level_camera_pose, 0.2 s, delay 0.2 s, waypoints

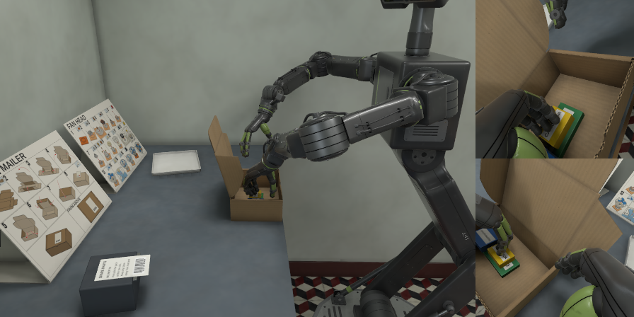R 77 470 1294, 21 93 -29, -93 10 -35, 96, tips 15 -12 123, 22 105 124, 4 106 125, -12 106 122, -27 103 103. L 77 551 1111, 15 98 11, 77 -5 -63, 49, tips 15 -14 124, 21 -79 125, 4 -77 125, -12 -79 122, -27 -81 109. Base. Camera 605, -1 36 93, 100 2 0
R519617573521593471407510465096t500500500i500500500m500500500r500500500l500500500 L519638528515598511577495437049t500500500i500500500m500500500r500500500l500500500 B500500500

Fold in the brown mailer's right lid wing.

R515615581533583454406525478096t500500499i500500501l500501500 L520643527520597509577490437061m499476503r498481501
